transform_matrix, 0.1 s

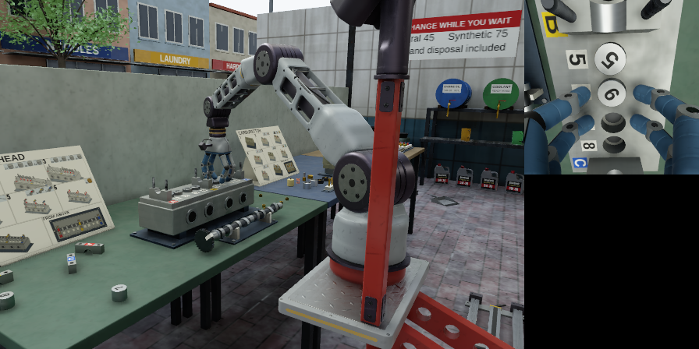R 929 -286 144, -1 0 -100, 100 -1 -1, 45, tips 18 -30 147, 18 31 147, -18 29 146, -18 -29 146. Base. Camera 63 796 441, 52 -83 -20, -85 -53 2
matrix: 0.010 1.000 -0.008 0.929 1.000 -0.010 0.000 -0.286 0.000 -0.008 -1.000 0.144; gripper: 0.045; thumb: 0.018 -0.030 0.147; index: 0.018 0.031 0.147; middle: -0.018 0.029 0.146; ring: -0.018 -0.029 0.146
base: 0.000 0.000 0.000

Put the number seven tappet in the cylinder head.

matrix: 0.010 1.000 -0.006 0.926 1.000 -0.010 -0.001 -0.274 -0.001 -0.006 -1.000 0.183; index: 0.018 0.030 0.147; middle: -0.018 0.030 0.146; ring: -0.018 -0.030 0.147
